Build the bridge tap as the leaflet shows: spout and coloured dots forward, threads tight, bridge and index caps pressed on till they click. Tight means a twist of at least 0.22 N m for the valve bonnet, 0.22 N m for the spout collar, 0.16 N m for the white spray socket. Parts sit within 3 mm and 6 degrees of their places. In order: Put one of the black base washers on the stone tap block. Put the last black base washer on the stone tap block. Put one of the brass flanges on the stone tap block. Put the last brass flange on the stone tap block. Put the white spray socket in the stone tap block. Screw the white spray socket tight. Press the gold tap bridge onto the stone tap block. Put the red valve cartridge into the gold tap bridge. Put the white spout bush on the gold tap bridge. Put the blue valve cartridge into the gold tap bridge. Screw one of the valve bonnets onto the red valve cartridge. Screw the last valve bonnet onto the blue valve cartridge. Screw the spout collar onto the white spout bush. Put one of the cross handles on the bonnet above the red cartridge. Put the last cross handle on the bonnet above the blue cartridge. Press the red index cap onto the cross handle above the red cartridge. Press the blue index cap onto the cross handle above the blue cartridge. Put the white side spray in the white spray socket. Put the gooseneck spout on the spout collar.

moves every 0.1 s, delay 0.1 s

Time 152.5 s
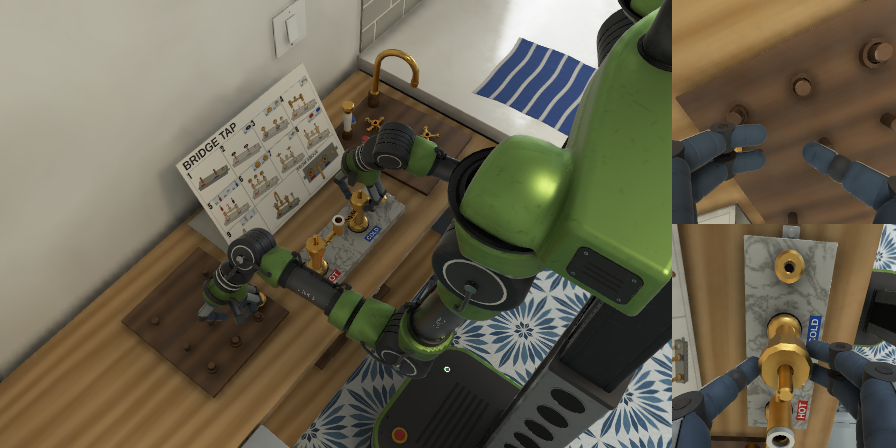C556 R513785458500600500578500438037t500473645i512527646m488526646e610752433 L443804393500600500408500461028t500523629i512478630m488478631e533751355

R501500500500543500500
R501500500500544500500
R501499500501541500500
R501499500501529500500
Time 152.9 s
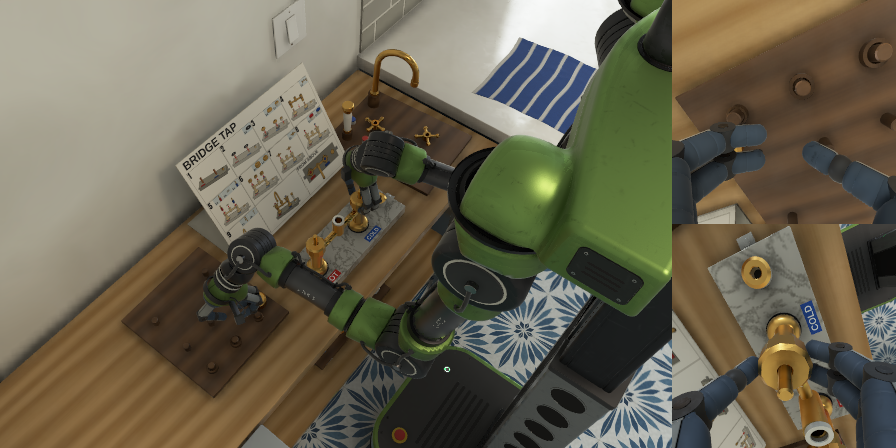C556 R513785458500600499544499410037t500473645i512527646m488526646e604751433 L443804393500600500408500461028t500523629i512478630m488478631e533751355

hold
hold
hold
R501499500500501500500
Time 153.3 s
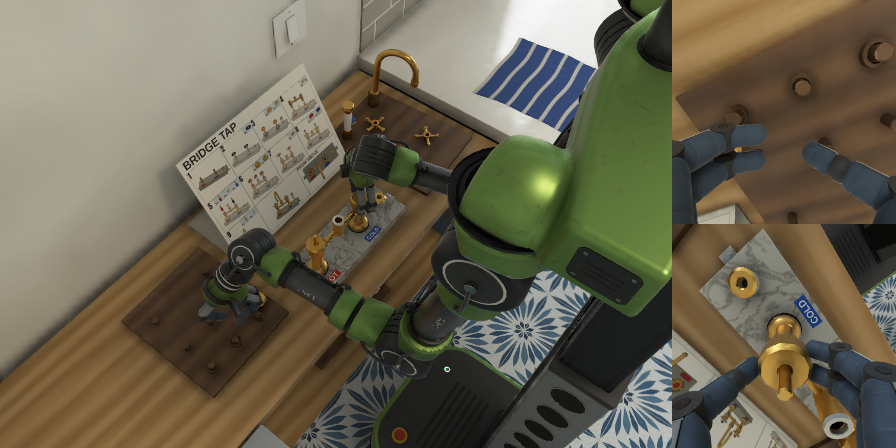C556 R513785458500600500531500405037t500473645i512527646m488526646e602751433 L443804393500600500408500461028t500523629i512478630m488478631e533751355

hold
hold
R501501500t500512497i500490498m500490498
R501502500500499501500t500504499i500497499m500497499
R502502500500494501500t500499500i500501500m500501500
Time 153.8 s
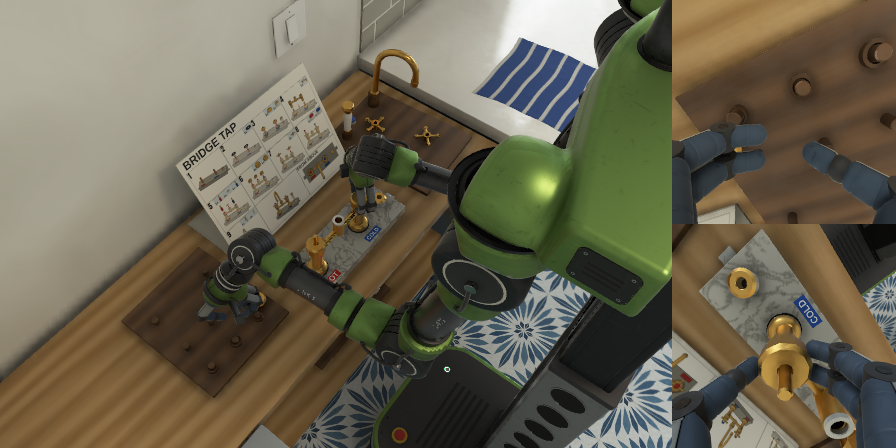C556 R513785458500600500531500405038t500472645i512527646m488526646e602751433 L443804393500600500408500461028t500523629i512478630m488478631e533751355

R500502499500489500500t500498500i500502500m500502500
R495502497t500497500i500503500m500503500
R489501495500494500500t500497500i500503500m500503500
R484499493
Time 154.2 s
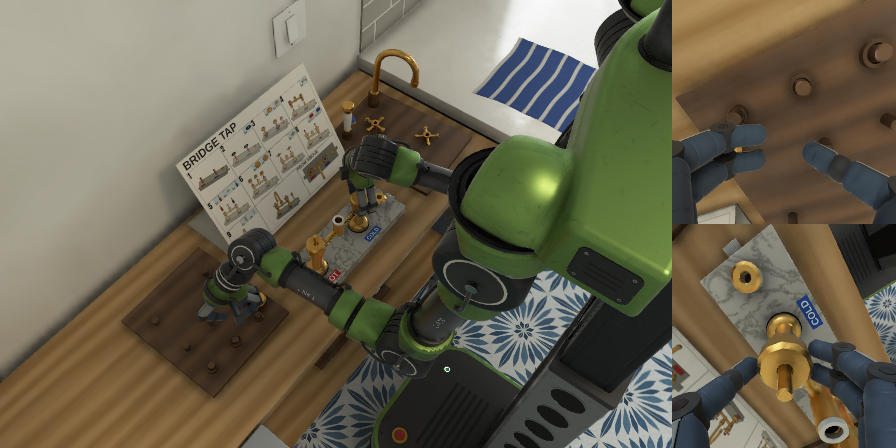C556 R511786458500600500540500408044t500469645i512531646m488529646e602751433 L443804393500600500408500461028t500523629i512478630m488478631e533751355

R485499492t500499500i500501500
R497499489
R512500488m500501500
R522499494t500499500
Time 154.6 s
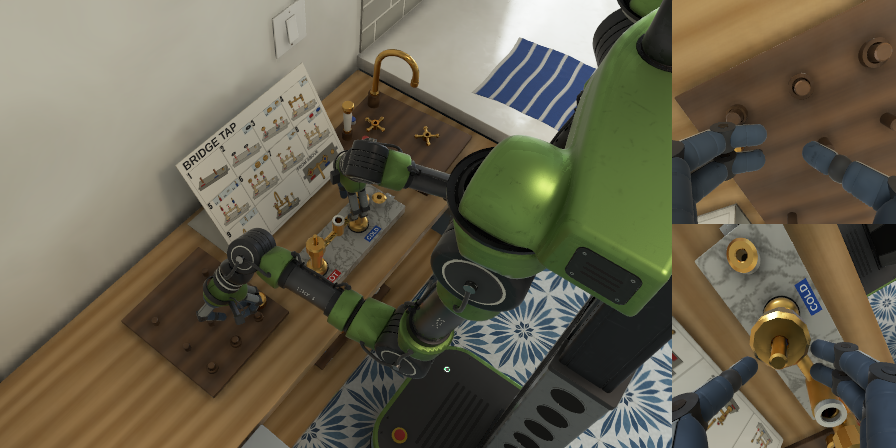C556 R510786454500600500541500409046t500468645i512532646m488531646e600751433 L443804393500600500408500461028t500523629i512478630m488478631e533751355

R526499503m500501500
R529500507m500501500
R530500508t500507499
R522500512t500510499
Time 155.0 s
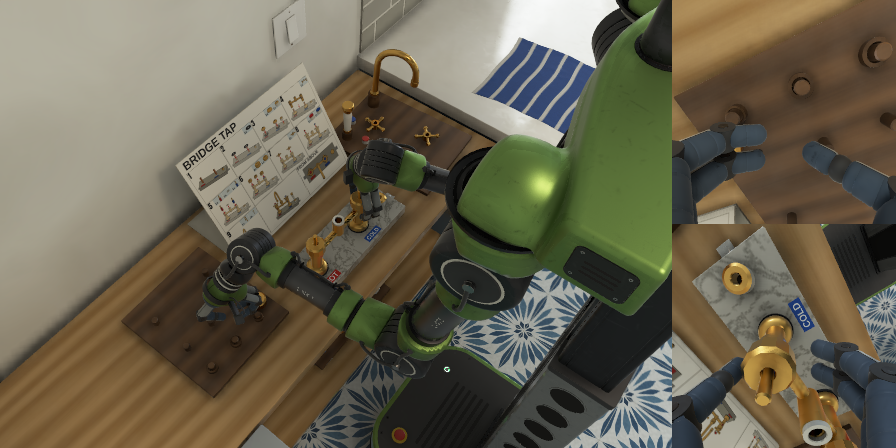C556 R517786456500600500541500409055t500459646i512532646m488531646e608752432 L443804393500600500408500461028t500523629i512478630m488478631e533751355

R510500518t500512499
R495499521t500509499
R484500518t500502500
R477500508t500498500
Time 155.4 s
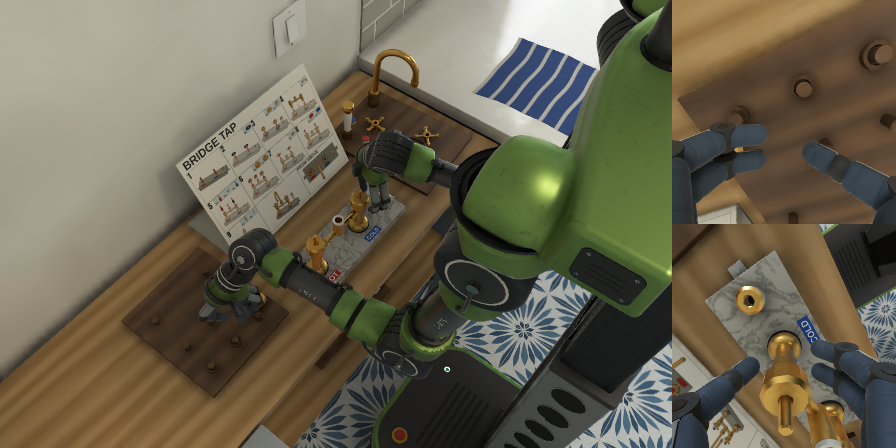C556 R517786463500600499541499409047t500470645i512532646m488537647e607752433 L443804393500600500408500461028t500523629i512478630m488478631e533751355

R475500498t500497501
R474499494t500497501m500492500
R474499493501501501500m500488499
R481500488i500491500m500488499
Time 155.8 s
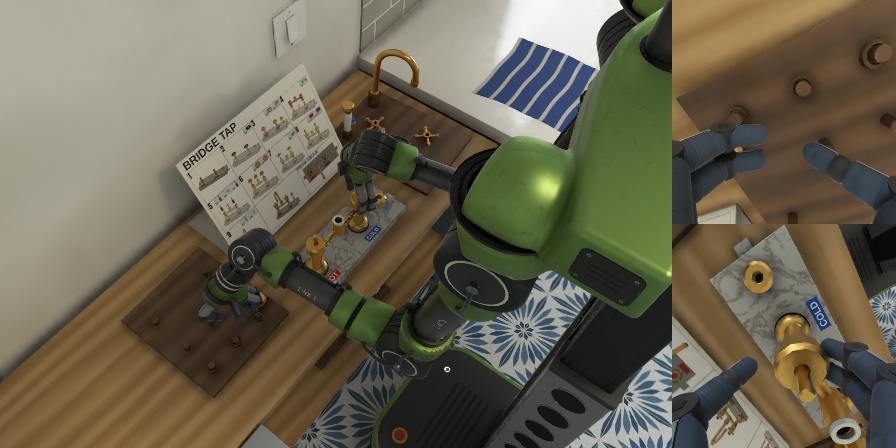C556 R510786461500600499541499409055t500467646i512543647m488535647e600751434 L443804393500600500408500461028t500523629i512478630m488478631e533751355

R491500482i500486499
R506500479i500485499m500499500
R518499481i500489499m500502501
R525499491i500498500
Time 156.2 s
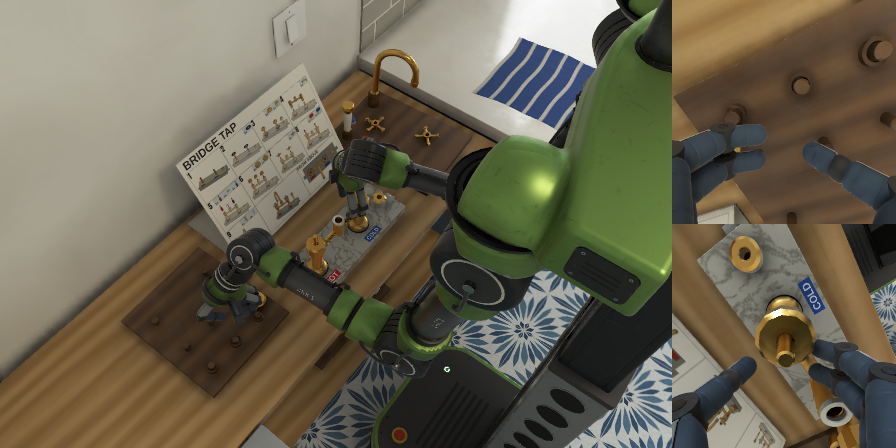C556 R509786455500600500541500409045t500467646i512529646m488530646e600751433 L443804393500600500408500461028t500523629i512478630m488478631e533751355

R527499502i500503500m500502500
R528499507
R529500508t500507499
R522500512t500510498m500501500
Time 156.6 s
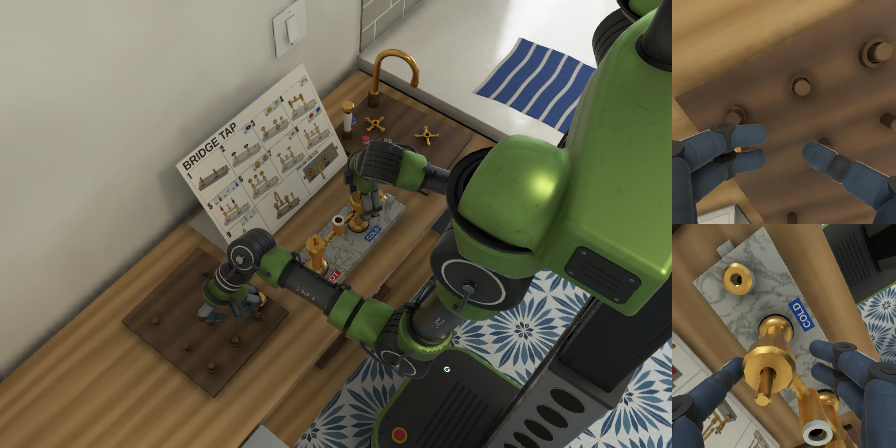C556 R518786457500600500541500409054t500461646i512531646m488531646e608752432 L443804394500600500408500461028t500523629i512478630m488478631e533751355

R510500518t500511498
R495499520t500509498
R484500518t500502500
R478500508t500498501
